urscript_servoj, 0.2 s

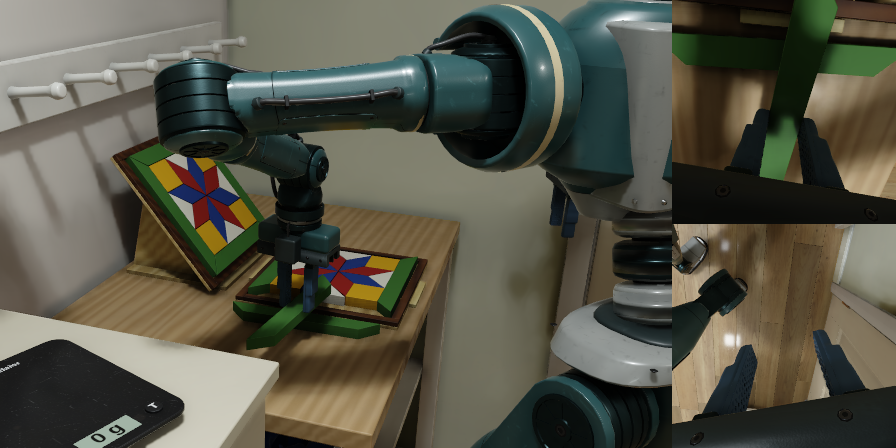R joints 20 53 -37 135 57 -105 -4, 301 -229 110, 0 1 -100, 88 -47 0, 52. L joints 84 74 -116 126 69 -66 0, 319 307 70, 1 0 -100, -83 -56 -1, 28. Torso joints 389. Base. Camera -564 813 567, 79 -51 -35, -53 -85 4
servoj([0.3576, 0.9287, -0.6462, 2.3509, 1.0025, -1.8397, -0.0624]) # right
rq_move(135) # right
servoj([1.4705, 1.2970, -2.0163, 2.1942, 1.2020, -1.1486, 0.0060]) # left
rq_move(191) # left
set_torso([0.389])
set_base([0.000, 0.000, 0.0000])

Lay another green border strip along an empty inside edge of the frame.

servoj([1.4454, 1.2384, -1.9701, 2.1628, 1.2235, -1.1608, 0.3149]) # left
rq_move(200) # left
set_base([0.000, 0.000, 0.0001])
